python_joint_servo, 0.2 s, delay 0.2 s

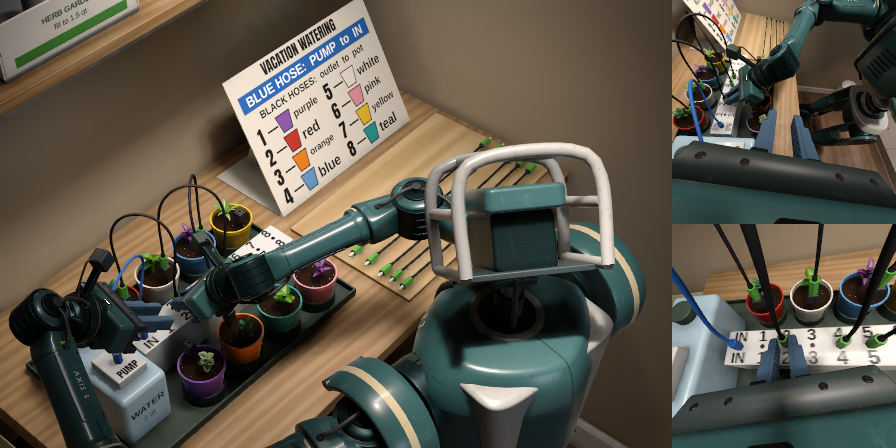R joints 87 -14 -95 67 -136 66 73, 556 209 122, 69 25 -68, 34 -94 0, 14. L joints 90 81 -67 91 -36 95 -64, 394 335 315, 2 -81 -58, -100 -2 0, 22. Torso joints 373. Base. Camera -559 791 1488, 55 -46 -69, -63 -77 1
right.servo_j([1.513, -0.245, -1.650, 1.161, -2.374, 1.150, 1.266])
right.gripper.move(0.014)
left.servo_j([1.575, 1.416, -1.164, 1.589, -0.636, 1.660, -1.123])
left.gripper.move(0.022)
torso.move(0.373)
base.move(0.000, 0.000, 0.000)

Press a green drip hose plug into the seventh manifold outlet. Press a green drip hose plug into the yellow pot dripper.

right.servo_j([1.484, -0.246, -1.671, 1.155, -2.400, 1.132, 1.282])
right.gripper.move(0.000)
left.servo_j([1.574, 1.414, -1.164, 1.586, -0.636, 1.661, -1.124])
